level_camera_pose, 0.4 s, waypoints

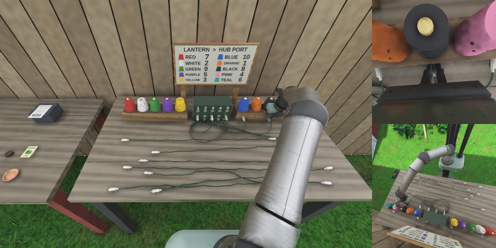R 488 657 691, 0 95 30, 100 0 0, 11. Base. Head 0 46. Camera 704, 0 72 70, 100 0 0
R622664423500595530600500500011 B500500500 E500500

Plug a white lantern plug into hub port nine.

R622664422500595530600500500022
